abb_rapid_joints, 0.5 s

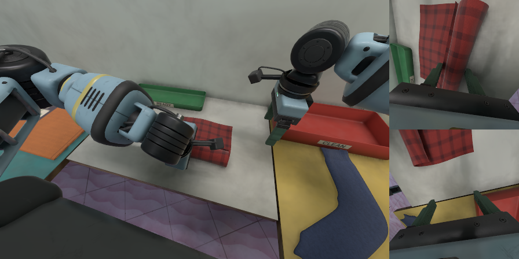R joints 133 26 -91 92 99 -93 -25, 542 -103 112, 0 1 -100, 100 1 0, 90. L joints 129 34 -102 134 57 -88 13, 456 112 37, 50 1 -87, -87 0 -50, 54. Torso joints 295. Base. Head 17 49. Camera 223 23 412, 63 19 -75, 29 -96 0
T_ROB_R: MoveAbsJ [133.4,26.2,-90.6,91.9,98.6,-92.9,-24.7], vmax, fine, tool0;
T_ROB_R: g_MoveTo 90.3;
T_ROB_L: MoveAbsJ [129.0,34.0,-101.5,134.0,57.5,-87.6,13.2], vmax, fine, tool0;
T_ROB_L: g_MoveTo 54.3;
Set_torso [294.7];
Set_base [0.0,0.0,0.0];
Set_head [17.0,48.9];

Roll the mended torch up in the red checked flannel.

T_ROB_R: MoveAbsJ [133.6,26.2,-90.5,91.9,98.8,-93.0,-24.7], vmax, fine, tool0;
T_ROB_L: MoveAbsJ [129.1,33.6,-103.3,133.2,56.3,-86.4,13.6], vmax, fine, tool0;
T_ROB_L: g_MoveTo 14.0;
Set_torso [292.8];
Set_base [0.0,-0.1,0.0];
